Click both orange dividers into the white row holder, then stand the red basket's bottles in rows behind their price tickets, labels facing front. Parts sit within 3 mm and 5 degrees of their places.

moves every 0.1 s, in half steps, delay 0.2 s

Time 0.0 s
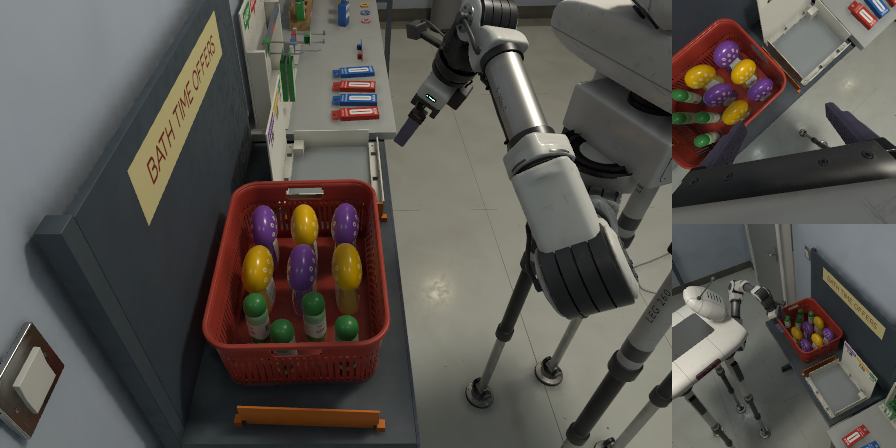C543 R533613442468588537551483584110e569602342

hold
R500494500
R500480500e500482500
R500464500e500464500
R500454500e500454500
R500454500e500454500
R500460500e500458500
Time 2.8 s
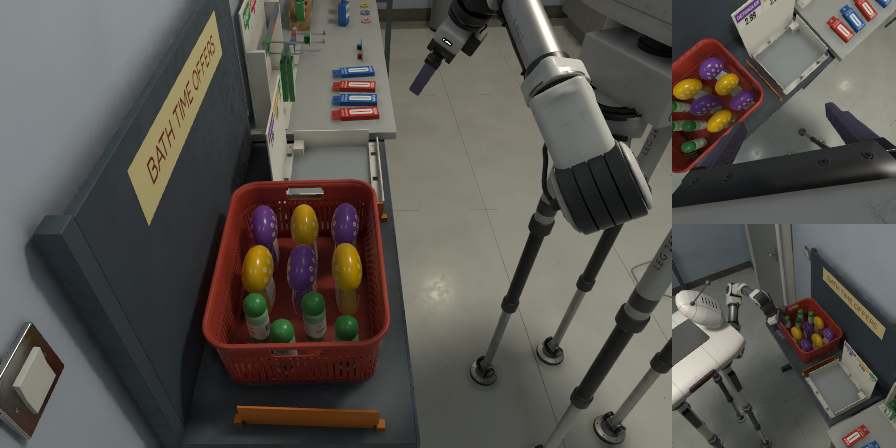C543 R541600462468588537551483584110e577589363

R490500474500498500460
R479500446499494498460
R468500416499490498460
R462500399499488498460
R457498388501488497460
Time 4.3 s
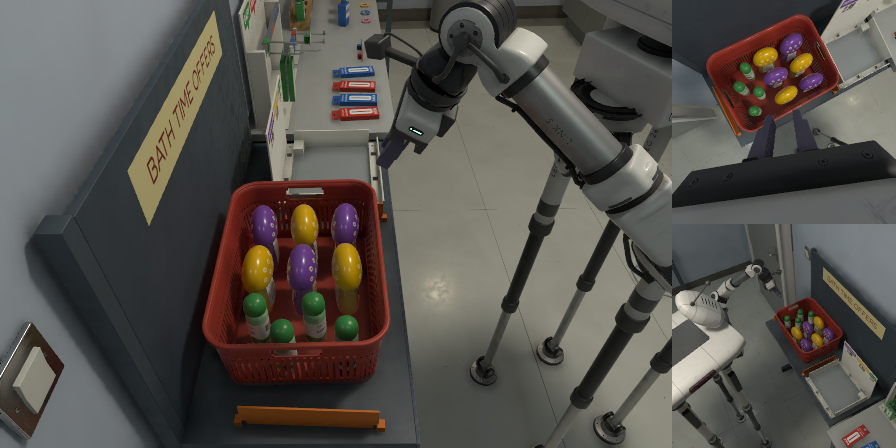C543 R516600393464589528526481595025e602603350

R454498385499486498500e499468509
R454498385498486501500e486480508
R454506385498486501500
R457528392498488501500
R461552404501488502500
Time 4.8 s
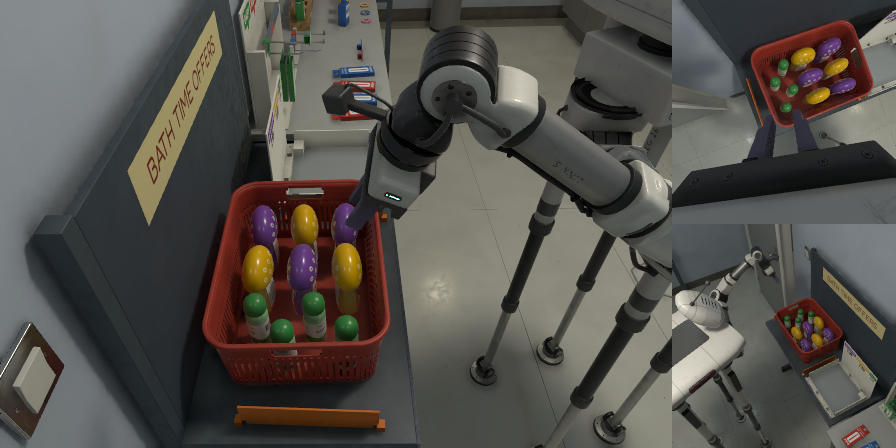C543 R505601362462589524514480597025e601600351

R470582432501492502500
R481606460498494501500
R491618482
R496622495
R498622501
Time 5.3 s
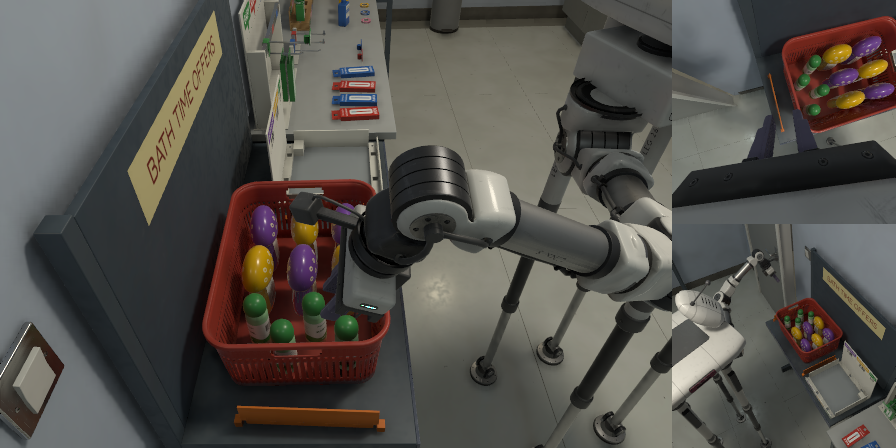C543 R497618343460589521507480598025e598608350

R500622500
R500622500
R500622500
R500618500
R502608499
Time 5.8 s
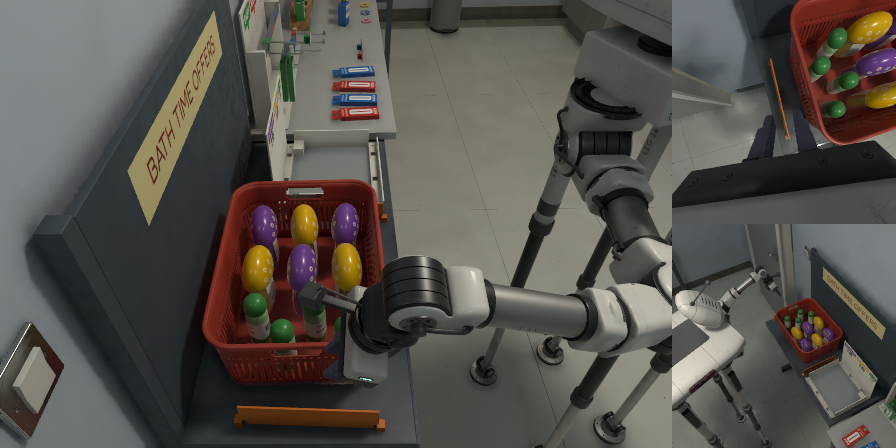C543 R497654343460589520506480598025e604626347

R500584500
R500558500
R500530500
hold
hold
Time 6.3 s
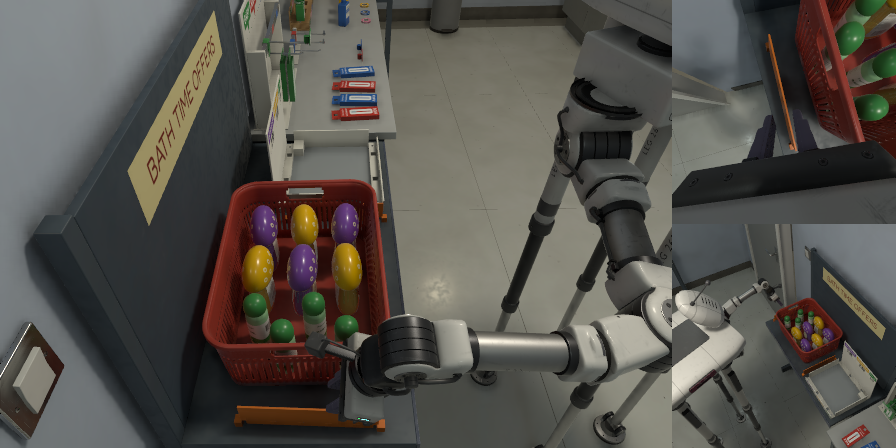C543 R497676343460589520506480598025e607640348

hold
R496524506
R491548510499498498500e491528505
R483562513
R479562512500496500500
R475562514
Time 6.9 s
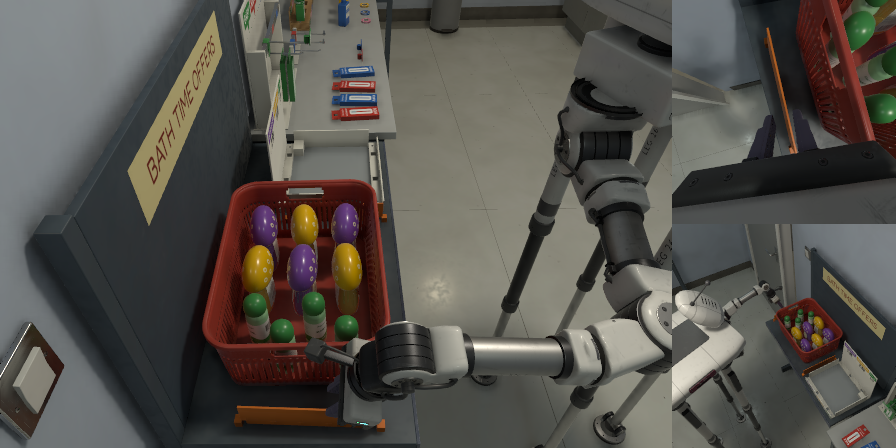C543 R496680343460589520506480598025e607643348

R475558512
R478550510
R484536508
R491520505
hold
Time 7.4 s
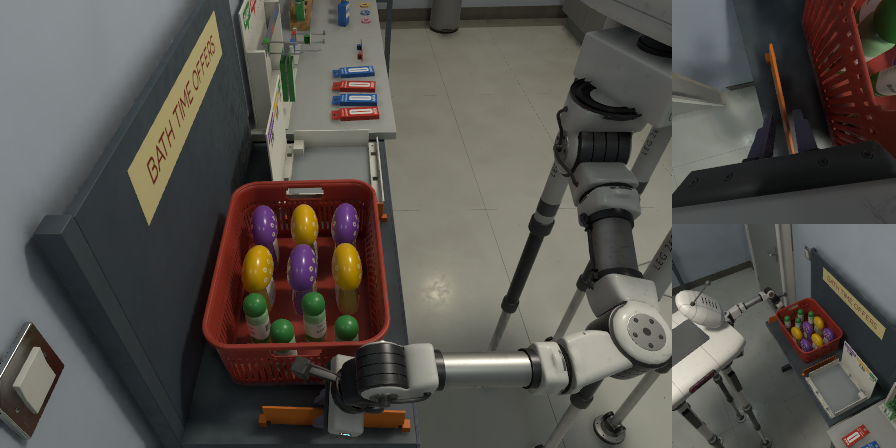C543 R490698347460590520504480598025e602650351

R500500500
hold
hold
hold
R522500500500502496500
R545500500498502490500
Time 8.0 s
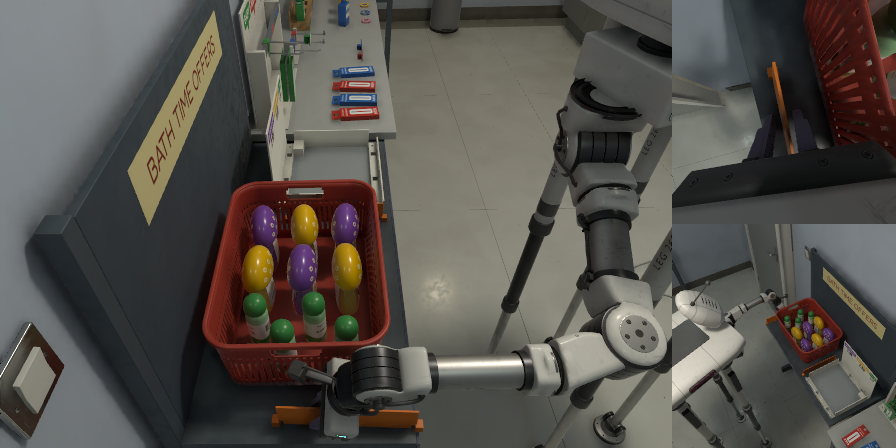C543 R489700347460590519504481598025e601651351

R551498498500502489500
R542498499501502491500
R525502499500502494500
R509502501
hold
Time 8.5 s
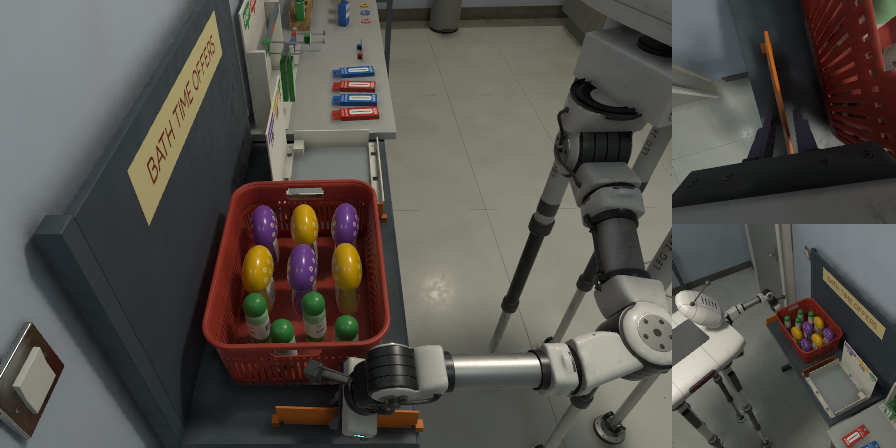C543 R498700347466592520504480598025e607650350

R500500500
R500500500500500500475
hold
hold
hold
hold
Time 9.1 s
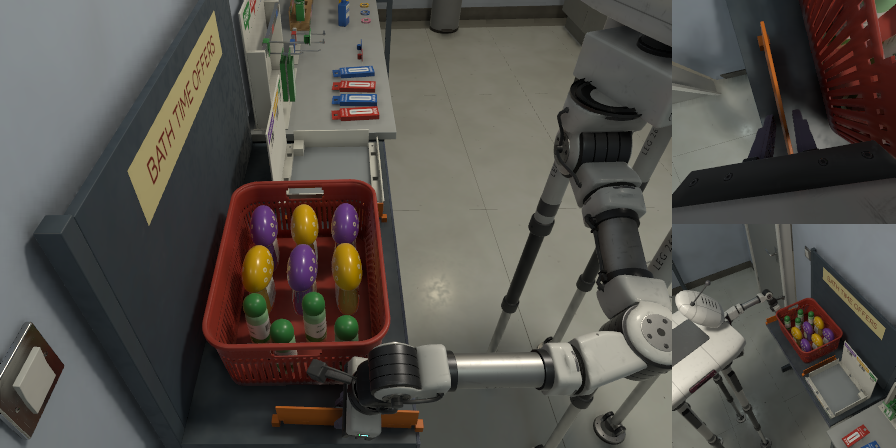C543 R499700348468593520504481598024e607650350

hold
hold
hold
R500474500
R500444500
R500414500
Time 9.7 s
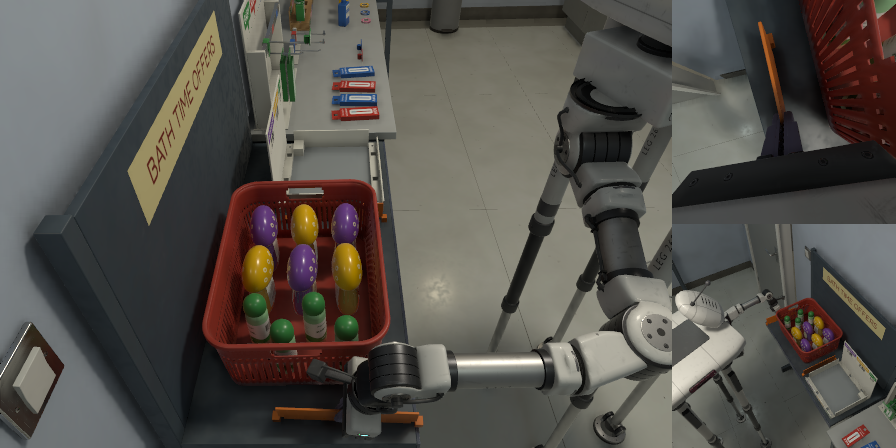C543 R499700348468592520504481598003e607650350

R500394500
R500382500
R499380503
R498380507e488444496
R501388519
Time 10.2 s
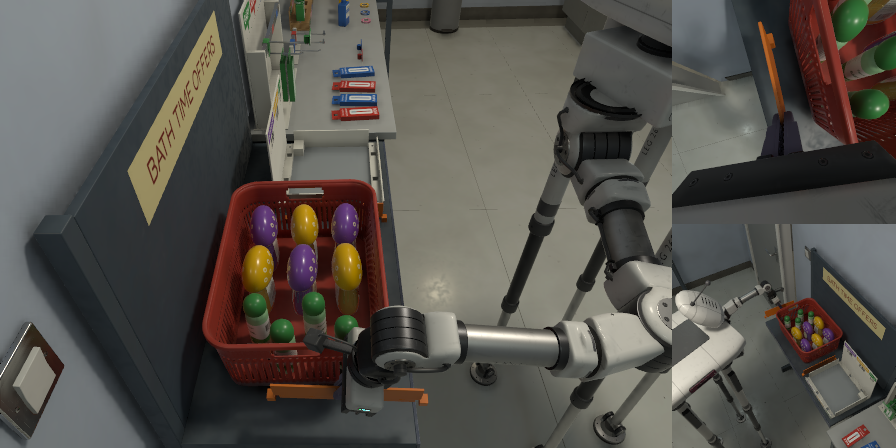C543 R499680347467593519504481598003e606638347

R505418554
R509452591498500501500
R510480612496498500500
R511496618496498500500
R511502620
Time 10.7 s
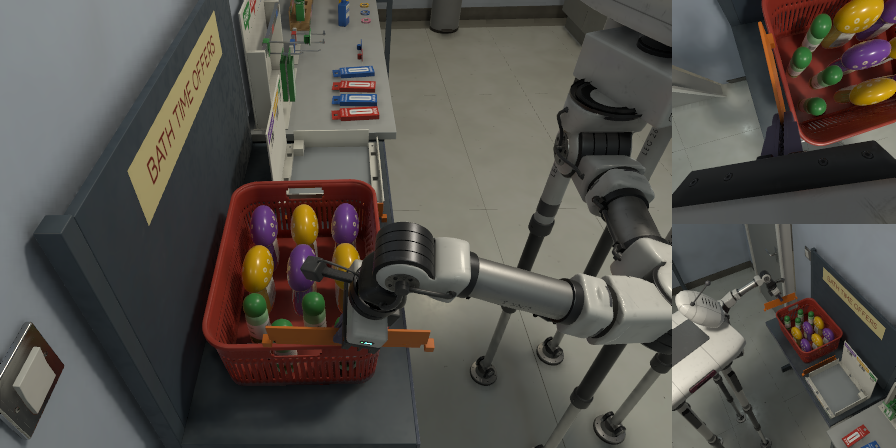C543 R500653355467593519504481598003e605626347

R513502619498500501500
R511500620497500499500e472488504
R511500620497500499500e460484507
R511500618496500500500e450480510
R511500618e447476512
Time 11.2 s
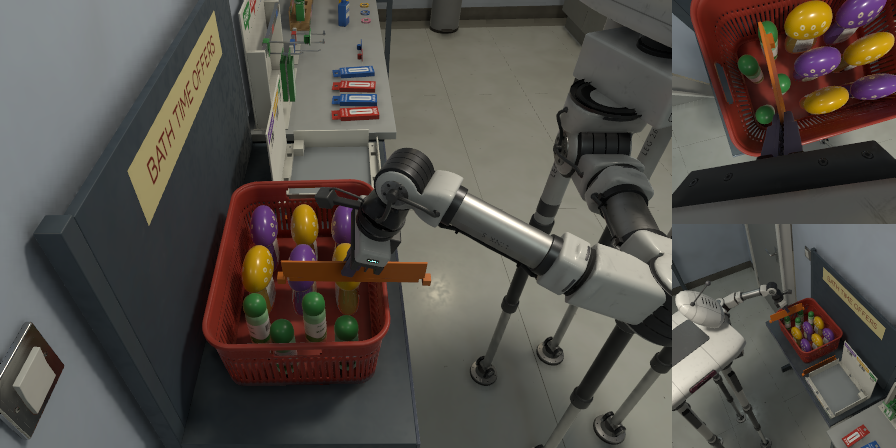C543 R503652390467593515503485599003e601622347

R511502620498500501500e436478518
R511498620496500501500
R507500619496500500500
R498500618497500499500
R489500618497500499500
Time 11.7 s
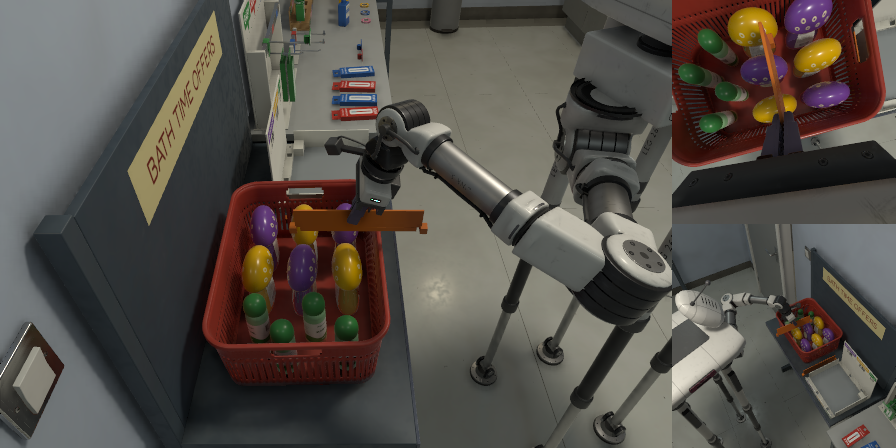C543 R505652422466594511502489599003e585615352

R483500618496500501500
R478498617496498501500
R477498618496498501500
R476498616e412478596
R478498616498500501500e420486599
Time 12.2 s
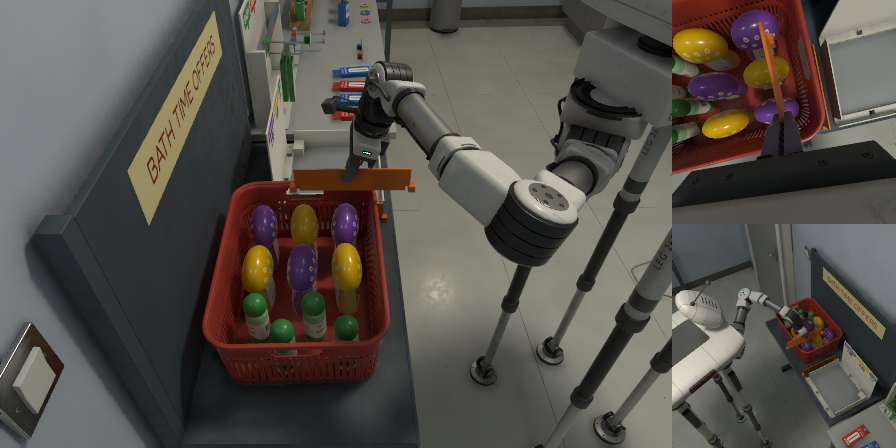C543 R502652454467594507502493600003e559605368

R478498616496500501500e427488607
R478500617496500501500
R477498618496500501500
R476498616
R476502616498500501500
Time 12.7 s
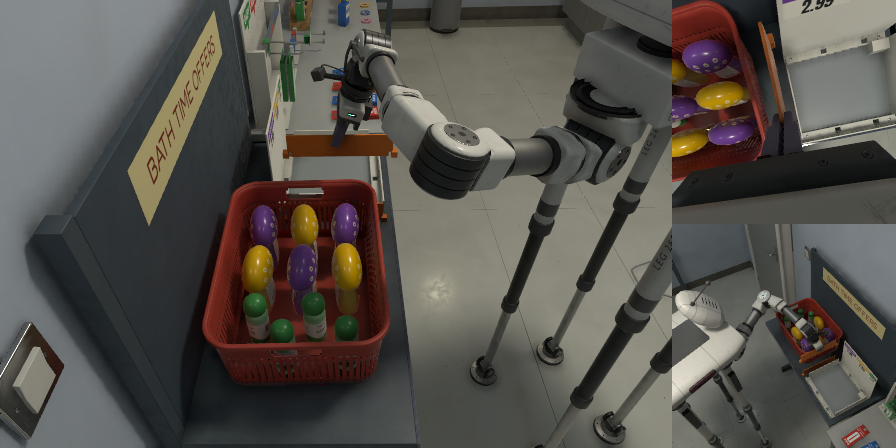C543 R496652482467594504501496600003e537600397

R478510611496500501500
R482542588
R488580558
R493606526
R497612508500500500500
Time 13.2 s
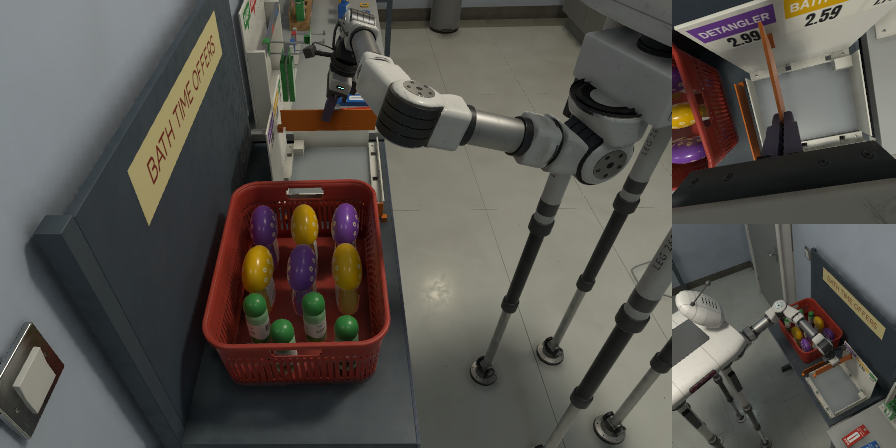C543 R490656515467594500501500600003e528600427

R499602498
R501586497
R501568497
R500552500
R500528500
